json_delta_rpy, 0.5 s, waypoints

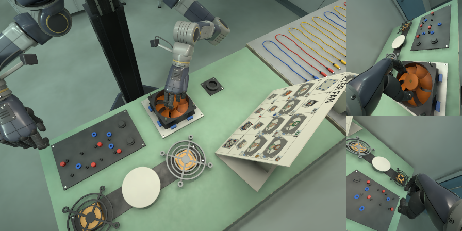R 448 -361 214, 0 0 -100, 100 1 0, 11, tips 17 28 107, 17 66 108, 6 43 74, -10 40 66, -21 40 59. L 442 46 87, 1 0 -100, -69 73 -1, 62, tips 15 -8 124, 23 -85 125, 6 -85 125, -10 -40 66, -22 -39 60. Base. Camera 785 -153 680, -40 24 -88, 51 86 0

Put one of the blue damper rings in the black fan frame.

{"right": {"position": {"x": 24.5, "y": -12.3, "z": -45.6}, "rotation": {"roll": 0.0, "pitch": -0.1, "yaw": 1.5}, "thumb": {"thumb_x": 0.0, "thumb_y": -0.2, "thumb_z": 0.0}, "index": {"index_x": 0.0, "index_y": 0.0, "index_z": -0.1}, "middle": {"middle_x": 0.0, "middle_y": 0.0, "middle_z": -0.1}, "ring": {"ring_x": 0.0, "ring_y": 0.0, "ring_z": -0.3}, "little": {"little_x": 0.2, "little_y": 0.0, "little_z": 0.0}}, "left": {"position": {"x": -2.6, "y": 46.1, "z": 51.1}, "rotation": {"roll": -0.1, "pitch": -0.1, "yaw": 9.5}, "thumb": {"thumb_x": 0.1, "thumb_y": 0.0, "thumb_z": 0.0}, "index": {"index_x": -0.1, "index_y": 0.1, "index_z": 0.0}, "middle": {"middle_x": 0.0, "middle_y": -0.2, "middle_z": 0.0}, "ring": {"ring_x": -0.1, "ring_y": 0.1, "ring_z": 0.0}, "little": {"little_x": 0.1, "little_y": -0.3, "little_z": -0.5}}, "base": {"forward": -0.1, "left": 0.0, "turn_left": 0.0}}
